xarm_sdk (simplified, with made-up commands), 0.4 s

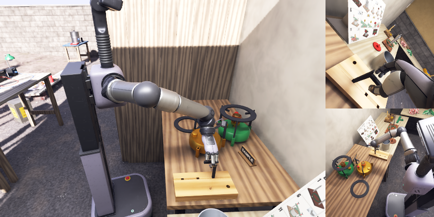R 417 -474 140, 0 -1 -100, -23 -97 1, 31, tips 13 18 105, 20 61 106, 5 61 105, -8 34 55. Base. Camera 67 -952 697, 25 84 -48, 96 -28 -1
arm.set_servo_cartesian([417.0, -474.2, 139.5, 179.7, -0.1, -13.1])
arm.set_gripper_position(324)
arm.move_thumb(12.6, 17.7, 104.5)
arm.move_index(20.1, 61.0, 105.8)
arm.move_middle(5.2, 61.0, 105.2)
arm.move_ring(-8.1, 33.5, 55.0)
base.move(0.0, 0.0, 0.0)

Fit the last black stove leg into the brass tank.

arm.set_servo_cartesian([417.9, -474.2, 139.5, 179.7, -0.1, -13.1])
arm.set_gripper_position(266)
arm.move_thumb(12.6, 21.7, 104.5)
arm.move_index(20.1, 55.5, 105.8)
arm.move_middle(5.2, 57.5, 105.2)
arm.move_ring(-8.1, 33.6, 54.2)
base.move(0.0, -0.1, 0.0)
